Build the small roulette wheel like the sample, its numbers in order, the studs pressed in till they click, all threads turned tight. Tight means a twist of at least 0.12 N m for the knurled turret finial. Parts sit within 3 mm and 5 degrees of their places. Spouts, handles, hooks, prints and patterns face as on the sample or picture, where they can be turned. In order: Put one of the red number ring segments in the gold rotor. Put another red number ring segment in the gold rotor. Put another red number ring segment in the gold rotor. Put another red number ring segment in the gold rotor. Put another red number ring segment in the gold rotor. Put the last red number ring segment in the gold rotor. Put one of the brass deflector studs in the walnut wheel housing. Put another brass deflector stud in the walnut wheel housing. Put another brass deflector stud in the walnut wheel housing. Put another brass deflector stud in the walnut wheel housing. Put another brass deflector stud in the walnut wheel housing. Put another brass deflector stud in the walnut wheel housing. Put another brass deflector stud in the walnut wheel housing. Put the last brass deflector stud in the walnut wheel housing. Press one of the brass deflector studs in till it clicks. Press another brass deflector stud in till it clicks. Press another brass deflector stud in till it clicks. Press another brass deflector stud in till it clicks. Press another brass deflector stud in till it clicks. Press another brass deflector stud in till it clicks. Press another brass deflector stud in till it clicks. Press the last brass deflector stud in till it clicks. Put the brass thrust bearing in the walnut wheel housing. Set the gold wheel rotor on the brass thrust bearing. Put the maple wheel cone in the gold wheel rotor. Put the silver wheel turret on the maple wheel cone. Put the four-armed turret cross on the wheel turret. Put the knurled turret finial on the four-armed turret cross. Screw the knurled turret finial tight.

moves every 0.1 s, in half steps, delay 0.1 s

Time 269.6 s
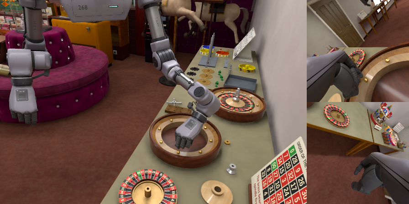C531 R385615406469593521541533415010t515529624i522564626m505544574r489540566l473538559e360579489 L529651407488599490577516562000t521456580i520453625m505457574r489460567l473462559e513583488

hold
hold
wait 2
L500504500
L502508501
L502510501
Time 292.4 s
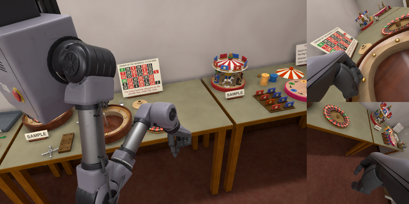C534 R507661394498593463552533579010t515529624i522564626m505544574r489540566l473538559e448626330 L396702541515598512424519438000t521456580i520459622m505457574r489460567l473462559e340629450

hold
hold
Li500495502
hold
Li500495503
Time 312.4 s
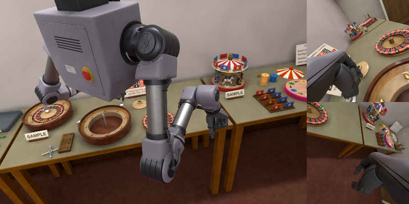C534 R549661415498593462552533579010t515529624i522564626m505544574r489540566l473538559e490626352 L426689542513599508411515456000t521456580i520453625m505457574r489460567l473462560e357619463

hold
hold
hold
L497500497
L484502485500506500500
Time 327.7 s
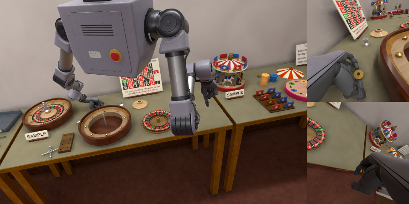C534 R555661473508593463530533589010t515529624i522564626m505544574r489540566l473538559e515626397 L374719557529591470435496424018t517477608i523430609m505456575r489460566l473462559e364618502

Li500505500
Li500505500
Lt499498500i500504500
Lt499497501i500504501
Lt499499500i500501500
Lt499495499i499505498m500500497r500499498l500500499
Lt500490497i500509495r500500497l500500497
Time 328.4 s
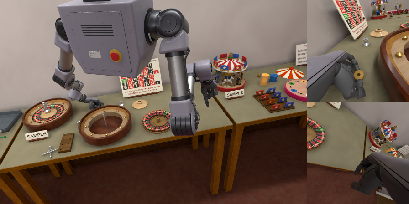C534 R555661473508593463530533589010t515529624i522564626m505544574r489540566l473538559e515626397 L374719557529591470435496424014t517475608i522436609m505456574r489460565l473462559e364618502

Lt500489497i499510495m500500497r500500497
Lt500488497i499511495m500500497r500500497
Lm500500497r500500497l500500498
Lm500500497r500500497l500500498
L504504499t500489497m500500497r500499497l500500498
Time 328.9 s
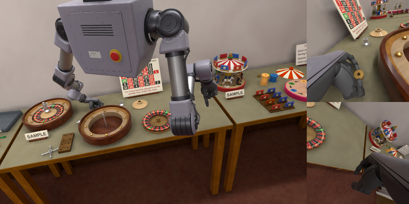C534 R555661473508593463530533589010t515529624i522564626m505544574r489540566l473538559e515626397 L374719557529591470435495424012t517474608i522437609m505456569r489460560l473462555e364618502

Lm500500497r500499497l500499498
L502492499
L502472499m500500497r500499498l500499498
L501444497500502500500t501491497i499510495m500500497l500499498
L504416492500508500500t502494498i500506497r500499499
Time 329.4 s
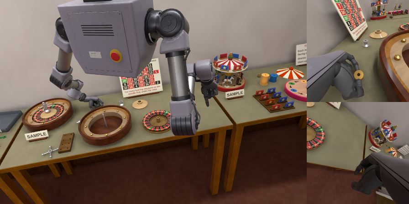C534 R555661473508593463530533589010t515529624i522564626m505544574r489540566l473538559e515626397 L375713557528591470434495425012t515474608i522437609m505456564r488458557l473461552e358616495

L514410475499518498500t502495498m500499498r500499499l500499499
L526418456499530498500t502494498i499507497l500499499
L533436441499536498500t502493497i499508496
L536450435499538498500t502491497i499509496
L535460434499538498500t502490497i499510495
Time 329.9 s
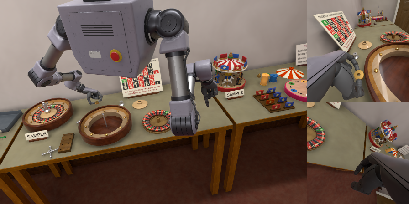C534 R555661473508593463530533589010t515529624i522564626m505544574r489540566l473538559e515626397 L381694544519591463417495444012t515474608i522437609m505455562r488457556l472460551e342604485

L536464431499538498500t502489496i499512494
L537468428499540498500
L537472428497540499500t502487495i499513494
L537476428497538499500
L536478431499538498500
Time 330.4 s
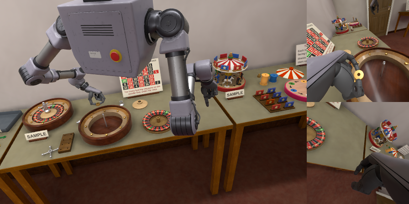C534 R555661473508593463530533589010t515529624i522564626m505544574r489540566l473538559e515626397 L390686526506591458403495477012t515474608i522437610m505455562r488457556l472460551e338599479

L536480431500538500500
L537482433500538500500t503489496i499511494
L534486436497536499500t504488496i499512494
L529492446497534499500t503492497i499509495
L520500463500526500500t503493497i499508496
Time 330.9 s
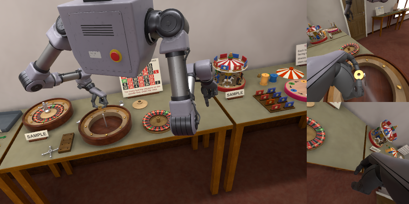C534 R555661473508593463530533589010t515529624i522564626m505544574r489540566l473538559e515626397 L398682509492591459401496510012t516474609i522437610m505455562r488457556l472460551e343606469

L513512478500516500500t502491497i499509496
L505518490498510501500t502494498i499507497
L501518497
L501510502
hold
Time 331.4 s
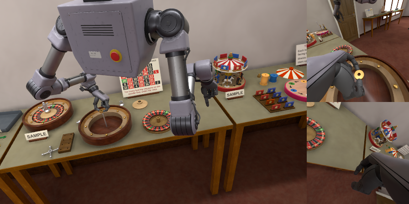C534 R555661473508593463530533589010t515529624i522564626m505544574r489540566l473538559e515626397 L400685506488591459402496519013t516474609i522437610m505455562r488457556l472460551e350612465

L500502500
hold
L500500500
hold
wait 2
L500504504498500505500
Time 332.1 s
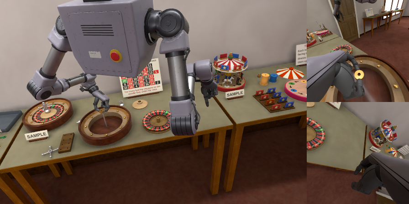C534 R555661473508593463530533589010t515529624i522564626m505544574r489540566l473538559e515626397 L400685506488591459402496519013t516474609i522437610m505455562r488457556l472460551e350612465

L501510508495500508500
L505512507
L501510504
L500508500
L502508499
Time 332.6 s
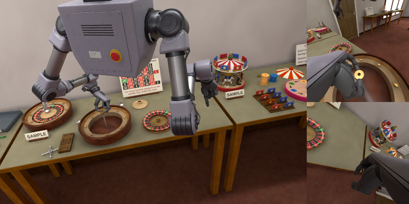C534 R555661473508593463530533589010t515529624i522564626m505544574r489540566l473538559e515626397 L400687507485589457402493519013t516474609i522437610m505455562r488457556l472460551e355616465

L502508499
L502508499
L500508500
L500510500
hold
